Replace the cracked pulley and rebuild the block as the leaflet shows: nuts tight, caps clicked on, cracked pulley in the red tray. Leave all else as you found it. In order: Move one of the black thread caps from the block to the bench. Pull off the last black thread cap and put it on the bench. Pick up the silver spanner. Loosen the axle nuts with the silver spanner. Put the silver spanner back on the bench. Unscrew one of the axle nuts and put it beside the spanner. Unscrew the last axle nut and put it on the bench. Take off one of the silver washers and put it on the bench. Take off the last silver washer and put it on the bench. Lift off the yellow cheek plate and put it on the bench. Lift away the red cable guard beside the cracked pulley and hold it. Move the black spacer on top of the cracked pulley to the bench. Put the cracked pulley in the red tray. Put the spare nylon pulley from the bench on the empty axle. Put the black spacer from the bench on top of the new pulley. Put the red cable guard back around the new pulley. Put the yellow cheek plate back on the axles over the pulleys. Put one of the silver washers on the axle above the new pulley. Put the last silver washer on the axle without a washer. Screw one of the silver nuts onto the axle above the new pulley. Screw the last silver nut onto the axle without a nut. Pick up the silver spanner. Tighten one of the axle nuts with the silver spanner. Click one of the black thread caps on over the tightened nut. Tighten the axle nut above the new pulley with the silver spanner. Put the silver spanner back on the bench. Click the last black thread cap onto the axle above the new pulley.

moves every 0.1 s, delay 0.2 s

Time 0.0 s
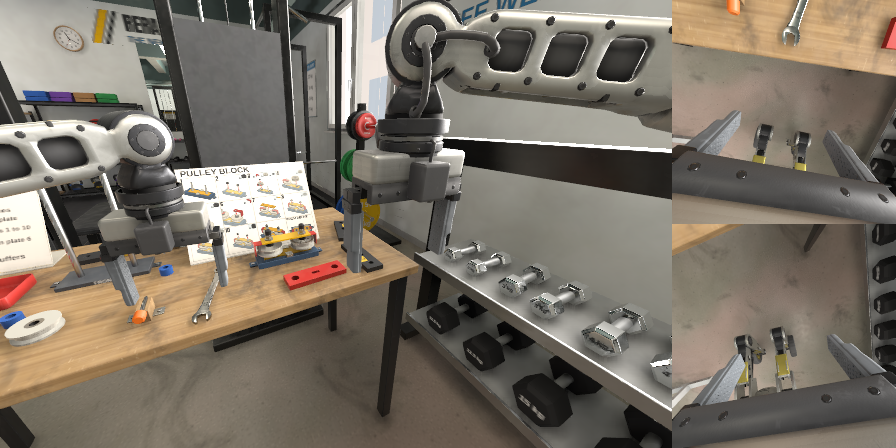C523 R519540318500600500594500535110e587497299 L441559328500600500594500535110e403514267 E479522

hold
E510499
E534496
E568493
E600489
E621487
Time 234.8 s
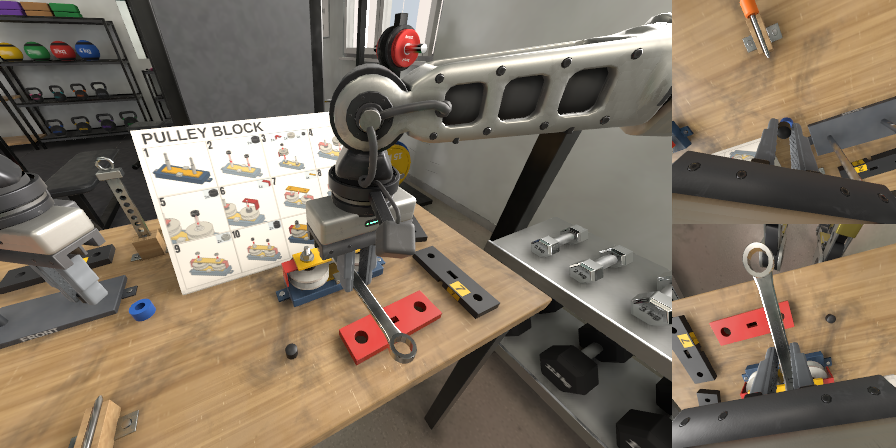C536 R511565310499600500413500451018e584505294 L418567304500600500401500516017e371532252 E500536

R543500525500478499500
R538500530500478500500
R529503536500479500500
R519507539500480499500
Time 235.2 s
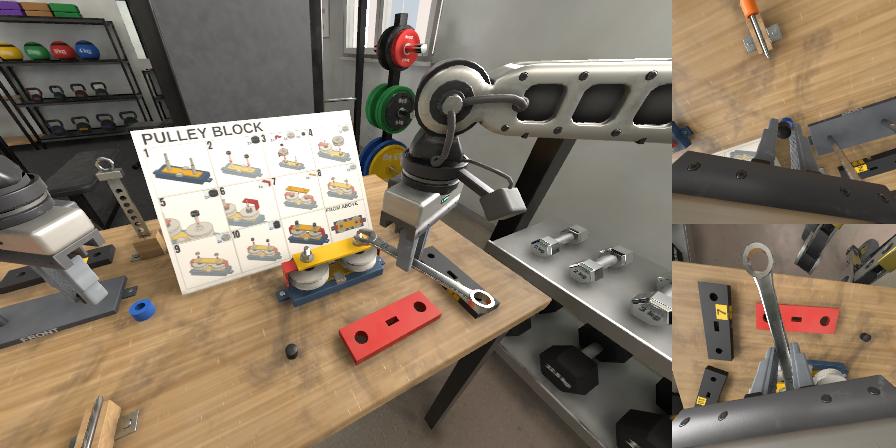C536 R529565318500600500431500428018e595510290 L418567304500600500401500516017e371532252 E500536

R510515529500483499500
R505520517501486500500e497509505
R501519508501490500500e498506503
R500514503501493500500
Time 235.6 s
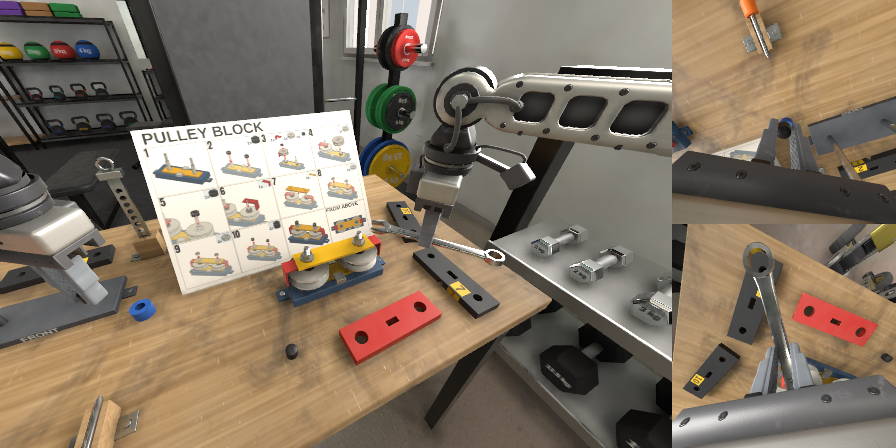C536 R538568333500600499455499411018e597515290 L418567304500600500401500516017e371532252 E500536

R499507501
R500502500500499500500
hold
hold
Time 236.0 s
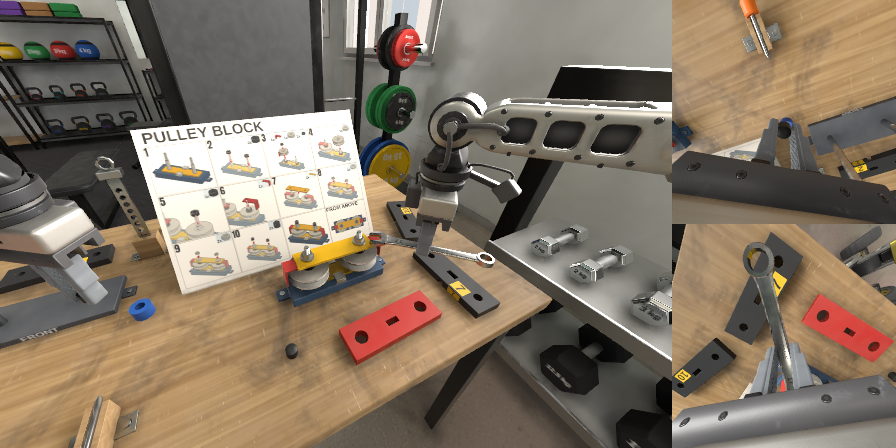C536 R539574335500600500465500406018e596517291 L418567304500600500401500516017e371532252 E500536

R494499500
R489499500
R487500500
R488500500
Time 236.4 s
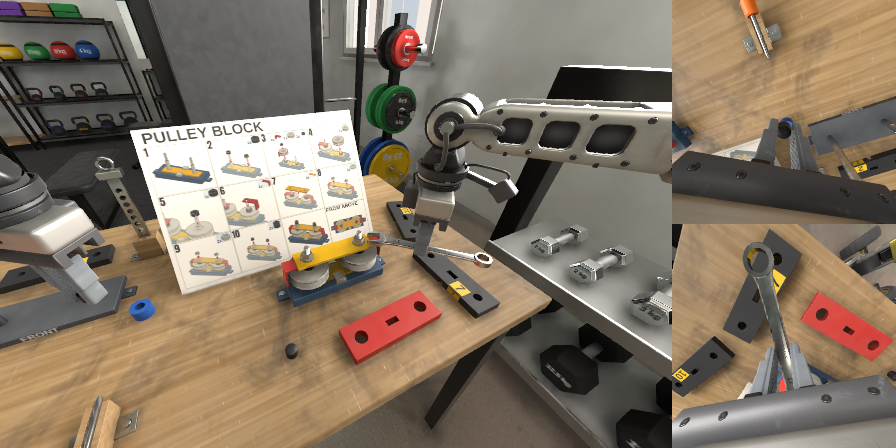C536 R537574335500600500465500406018e596517292 L418567304500600500401500516017e371532252 E500536

R488500501
R488501501
R492500498500503500500
R496499495500508500500
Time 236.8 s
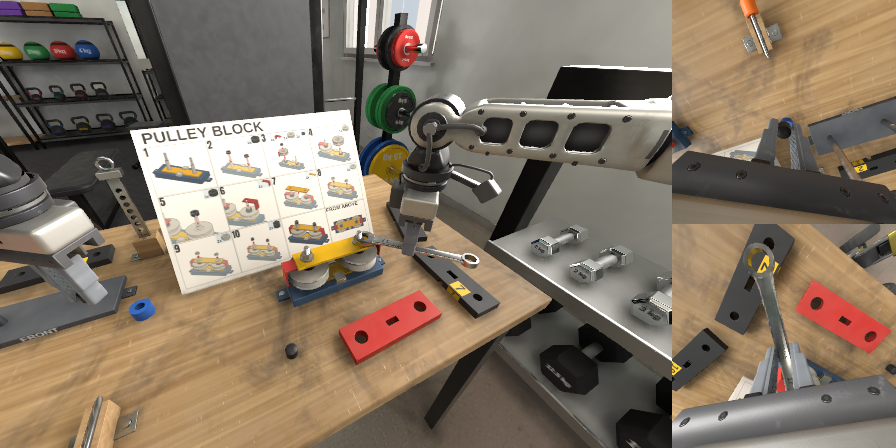C536 R532575335500600500465500406018e592517294 L418567304500600500401500516017e372532252 E500536

R497499492500512500500
R496500489499515501500
R494500487499518501500
R493500487499519500500
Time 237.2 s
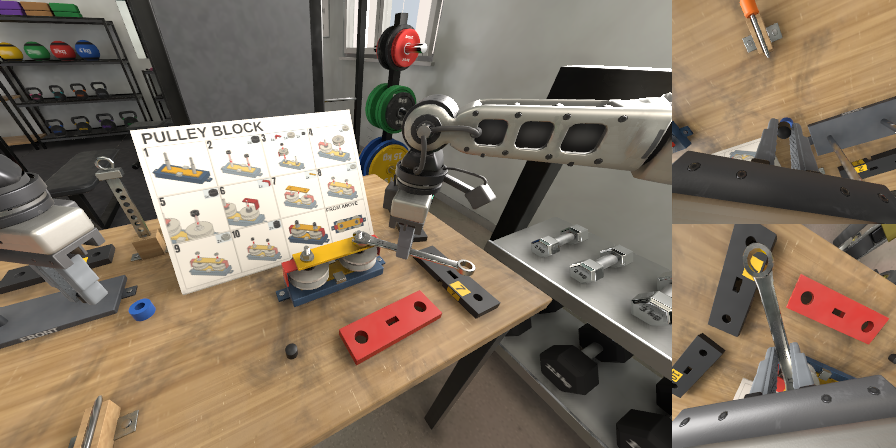C536 R530575333500600500453500412018e591517295 L418567304500600500401500516017e371532252 E500536

R492499487499519500500
R491500488499519500500
R490500488499519500500e495493501
R489500488499519500500
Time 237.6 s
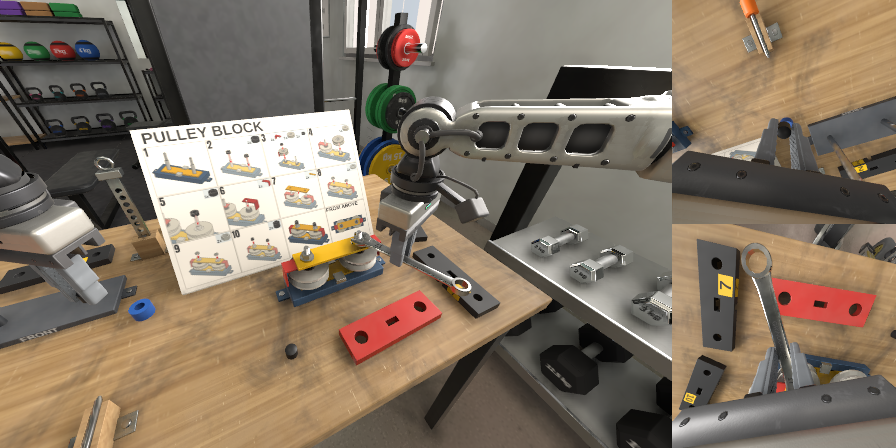C536 R527575328500600500432500427018e591516294 L418567303500600500401500516017e371532252 E500536

R488499489499519501500
R487499489499518501500
R487499490499517501500
R488499491499515501500
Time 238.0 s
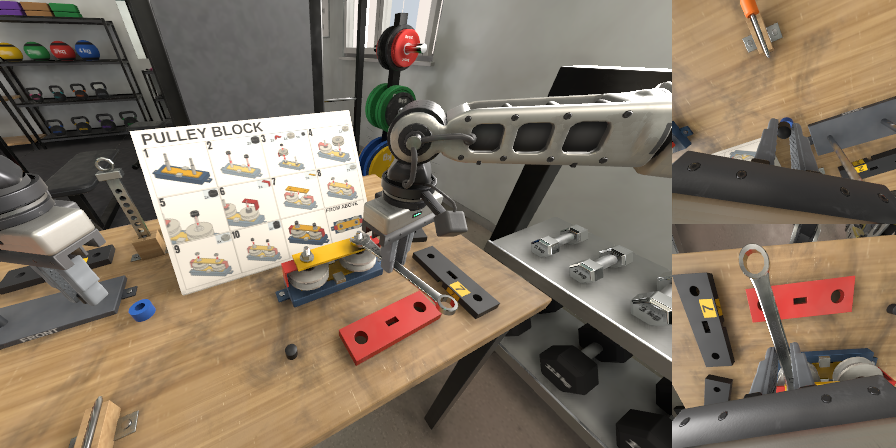C536 R522575324501600501414501450018e588513295 L418567303500600500401500516017e371532251 E500536

R489499493498512501500
R491499494498509501500
R493499495
hold
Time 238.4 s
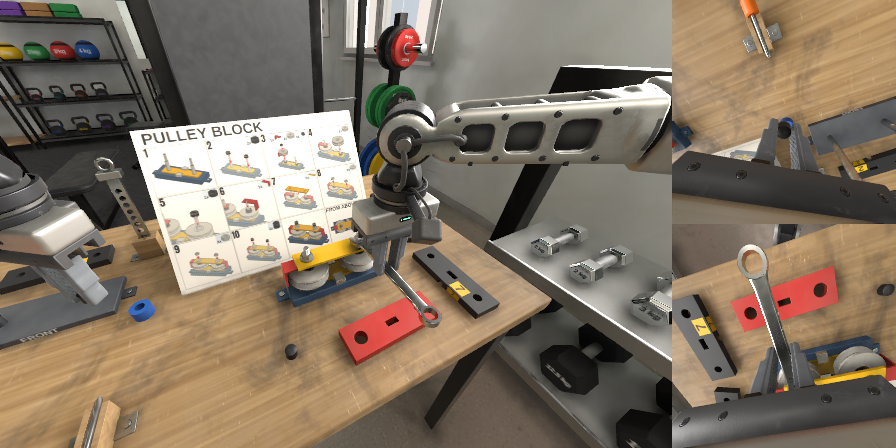C536 R520575323501600501407501464018e586512296 L418567303500600500401500516017e371532251 E500536

hold
R499499498499496502500
R502499499499491502500
R502500500499493501500
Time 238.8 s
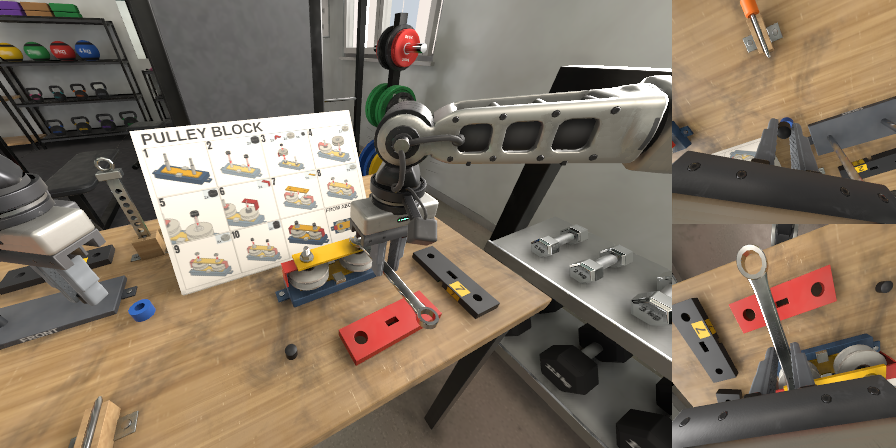C536 R520575323500600500407501462018e586512296 L418567303500600500401500516017e371532251 E500536

R502500500
R502500498
R503499496
hold
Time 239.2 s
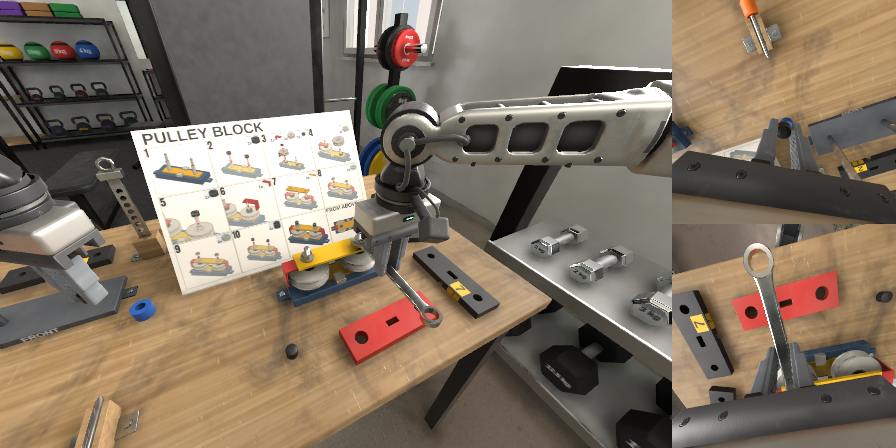C536 R521575323500600500410499457018e587513296 L418567304500600500401500516017e371532252 E500536

hold
hold
R505499494
R509499489
